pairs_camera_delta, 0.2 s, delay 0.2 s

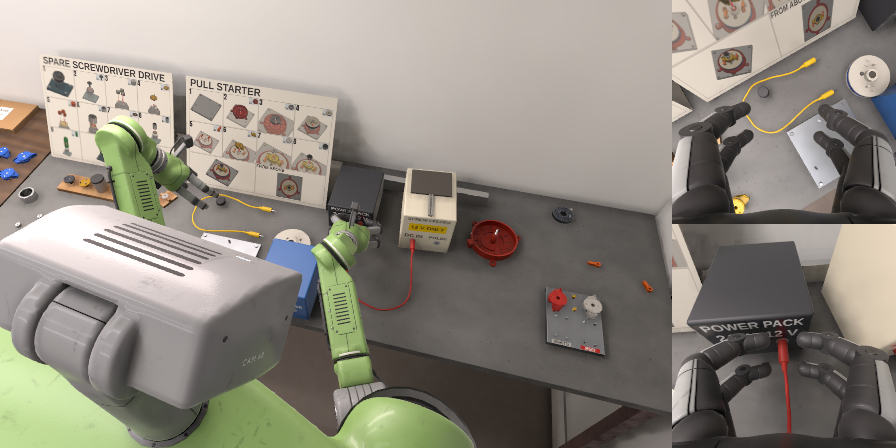R 60 5 1177, 26 -25 93, 95 24 -20, 26, tips 19 -21 130, 18 21 131, -18 22 130, -18 -22 130. L -338 -85 1130, 33 32 89, 69 56 -46, 75, tips 18 46 147, 18 -45 147, -18 -45 147, -18 45 147. Base. Camera 981, -2 -62 -79

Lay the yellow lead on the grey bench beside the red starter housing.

R: position x=-1 y=-1 z=-6 grip=+1 thumb thumb_x=+0 thumb_y=+0 thumb_z=+1 index index_x=+0 index_y=+1 index_z=+0 middle middle_x=+0 middle_y=-1 middle_z=+0 ring ring_x=+0 ring_y=+0 ring_z=+0 | L: position x=-4 y=-1 z=+0 rotation rx=+0.2 ry=-0.4 rz=+0.3 grip=+1 thumb thumb_x=+0 thumb_y=+0 thumb_z=+0 index index_x=+0 index_y=-1 index_z=+0 middle middle_x=+0 middle_y=-1 middle_z=+0 ring ring_x=+0 ring_y=+1 ring_z=+0 | base forward=+0 left=+0 turn_left=+0.0
